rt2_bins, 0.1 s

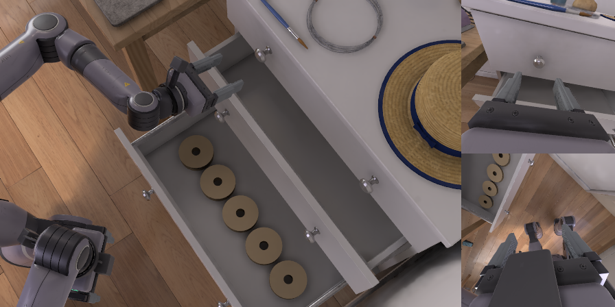R 399 59 546, 0 0 -100, 0 -100 0, 94. L 549 505 481, 65 68 -35, 72 -69 -1, 65. Camera 681 -18 1568, -8 30 -95, 98 17 -3

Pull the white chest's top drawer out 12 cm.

0 128 128 128 128 128 128 0 129 130 130 127 128 128 78
